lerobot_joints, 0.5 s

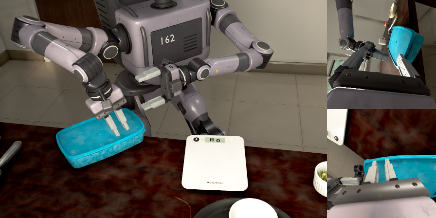R joints -19 119 18 102 -53 71 17, 417 -381 89, 12 24 -96, 1 -97 -24, 22. L joints 73 0 -80 92 78 -14 85, 350 -263 132, -2 -100 -7, -1 7 -100, 94. Torso joints 158. Camera 1223 -669 705, -73 40 -55, 52 85 -7
{"right_j1.pos": -19.1, "right_j2.pos": 119.1, "right_j3.pos": 18.3, "right_j4.pos": 102.0, "right_j5.pos": -52.5, "right_j6.pos": 70.8, "right_j7.pos": 16.9, "right_grip.pos": 23, "left_j1.pos": 72.8, "left_j2.pos": -0.4, "left_j3.pos": -80.4, "left_j4.pos": 92.5, "left_j5.pos": 78.1, "left_j6.pos": -14.0, "left_j7.pos": 85.4, "left_grip.pos": 100, "t1.pos": 157.7}

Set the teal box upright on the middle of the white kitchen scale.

{"right_j1.pos": 9.7, "right_j2.pos": 84.4, "right_j3.pos": 13.7, "right_j4.pos": 101.4, "right_j5.pos": -71.4, "right_j6.pos": 95.0, "right_j7.pos": 14.0, "right_grip.pos": 76, "left_j1.pos": 72.8, "left_j2.pos": -0.4, "left_j3.pos": -80.4, "left_j4.pos": 92.4, "left_j5.pos": 78.1, "left_j6.pos": -14.0, "left_j7.pos": 85.3, "left_grip.pos": 100, "t1.pos": 157.7}
